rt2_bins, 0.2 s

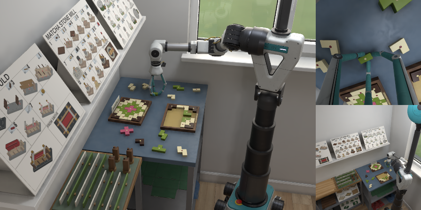R -80 -700 895, 0 0 -100, 65 76 0, 24, tips 0 -19 199, 15 9 199, -16 9 199. Base. Camera 1787 285 2198, -74 -39 -55, -46 89 0

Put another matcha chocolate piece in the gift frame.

0 128 127 136 128 128 128 242 128 129 128 127 128 128 130 128 128 128 128 128
